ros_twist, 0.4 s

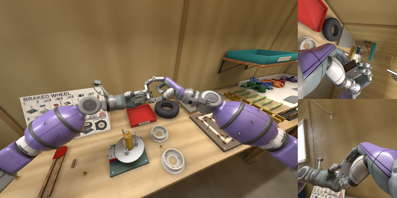R 524 6 1172, -1 93 -36, 72 26 65, 55, tips 15 13 124, 24 82 126, 6 82 126, -10 41 58. L 531 14 1162, 0 -94 34, -70 24 67, 47, tips 14 -15 124, 24 -77 126, 6 -77 125, -10 -43 56. Base. Head 1 33. Camera 160 2 1373, 84 2 -54, 2 -100 0

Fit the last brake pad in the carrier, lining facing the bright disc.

right_twist: {linear: {x: 0.000, y: 0.000, z: 0.000}, angular: {x: 0.00, y: 0.00, z: 0.00}}
right_gripper: {position: 0.040}
right_thumb: {thumb_x: 0.000, thumb_y: 0.000, thumb_z: 0.000}
right_index: {index_x: 0.000, index_y: 0.000, index_z: 0.000}
right_middle: {middle_x: 0.000, middle_y: 0.000, middle_z: 0.000}
right_ring: {ring_x: 0.000, ring_y: 0.003, ring_z: -0.005}
left_twist: {linear: {x: 0.000, y: 0.000, z: 0.000}, angular: {x: 0.00, y: 0.00, z: 0.00}}
left_gripper: {position: 0.053}
left_thumb: {thumb_x: -0.002, thumb_y: 0.033, thumb_z: 0.003}
left_index: {index_x: 0.001, index_y: -0.019, index_z: 0.002}
left_middle: {middle_x: 0.000, middle_y: -0.021, middle_z: 0.003}
left_ring: {ring_x: 0.000, ring_y: 0.000, ring_z: 0.000}
cmd_vel: {linear: {x: 0.000, y: 0.000}, angular: {z: 0.000}}
head: {pan: 0.00, tilt: 0.00}
